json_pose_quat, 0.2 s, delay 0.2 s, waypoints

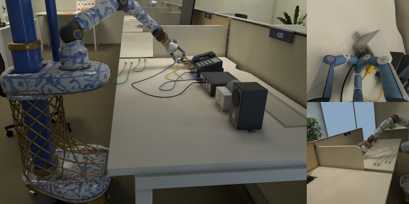R 677 344 784, 64 -4 -77, 33 -89 32, 0, tips 0 -9 133, 3 2 129, -9 6 134. Base. Camera 334 -1367 1195, 8 92 -37, 100 -9 0
{"arm": {"position": [0.677, 0.344, 0.784], "rotation": [0.098, 0.915, 0.215, 0.328], "gripper": 0.000, "thumb": [0.000, -0.009, 0.133], "index": [0.003, 0.002, 0.129], "middle": [-0.009, 0.006, 0.134]}, "base": [0.000, 0.000, 0.000]}

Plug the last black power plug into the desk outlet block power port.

{"arm": {"position": [0.676, 0.342, 0.784], "rotation": [0.099, 0.915, 0.210, 0.330], "gripper": 0.029, "thumb": [0.000, 0.018, 0.107], "index": [-0.021, -0.012, 0.098], "middle": [0.022, -0.013, 0.093]}}
